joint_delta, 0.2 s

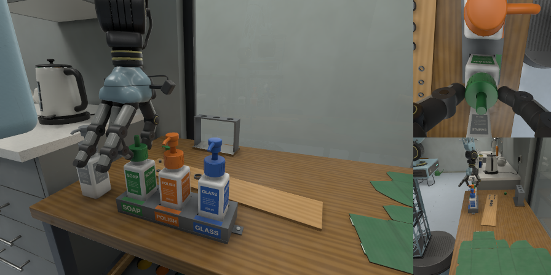R joints -7 35 9 135 -25 11 -141, 493 113 167, 0 0 -100, -100 1 0, 41, tips 0 -34 176, 30 124 157, 0 30 178, -30 120 161. Torso joints 643. Base. Camera 130 -193 339, 89 33 -32, 35 -94 0

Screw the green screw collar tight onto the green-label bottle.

R500501499500500499500484t500509498i500496503m500491498r500502497 B500500500
